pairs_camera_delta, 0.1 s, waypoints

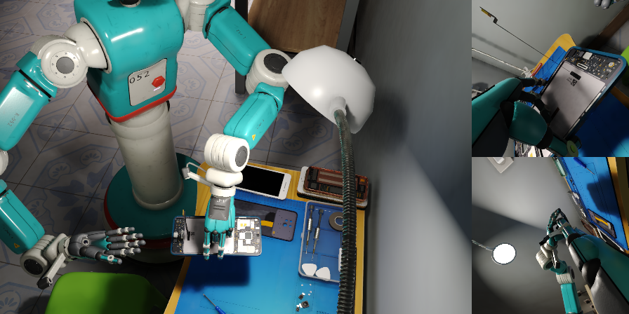R -222 133 688, 47 -57 -68, 88 27 38, 20, tips 37 68 49, 17 95 63, 3 101 67, -12 96 64, -26 82 55. L -41 144 747, -4 66 75, 12 -74 66, 45, tips 11 6 77, 14 -76 79, 4 -22 63, -9 -72 79, -14 -26 39. Camera 782, 0 -64 -77

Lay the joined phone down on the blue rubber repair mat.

R: position x=-14 y=+5 z=-4 rotation rx=-0.7 ry=-0.3 rz=+0.1 grip=-1 thumb thumb_x=+0 thumb_y=+0 thumb_z=+0 index index_x=+0 index_y=+0 index_z=+0 middle middle_x=+0 middle_y=+0 middle_z=+0 ring ring_x=+0 ring_y=+0 ring_z=+0 little little_x=-1 little_y=+0 little_z=+0 | L: position x=+26 y=+42 z=+47 rotation rx=-0.8 ry=-1.0 rz=-1.6 grip=-14 thumb thumb_x=-1 thumb_y=-4 thumb_z=-1 index index_x=+0 index_y=+4 index_z=+2 middle middle_x=+0 middle_y=+0 middle_z=+0 ring ring_x=+0 ring_y=+6 ring_z=+1 little little_x=+0 little_y=+0 little_z=-1
